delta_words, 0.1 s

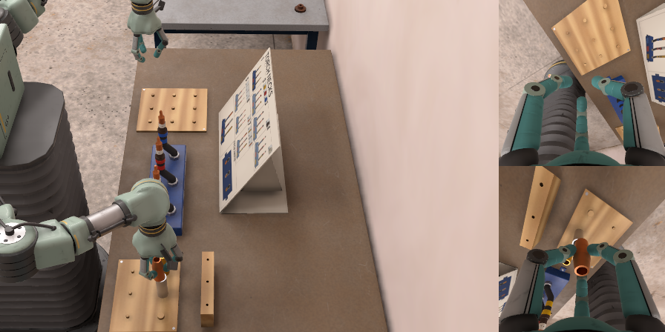R -170 1227 851, 0 100 0, -100 0 -3, 21, tips 0 -18 146, 16 9 146, -17 10 146. L -263 1129 1540, 0 100 0, 100 0 4, 35, tips 0 26 146, 22 -13 146, -22 -13 146. Base. Camera 1375, 2 72 69, 100 -3 0

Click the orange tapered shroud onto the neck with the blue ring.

R left 3 up 48 away 51 tipaway 0 close 14t500513493i482492490m517490490 L right 0 open 1t500499500i500501499m500501500 B500500500
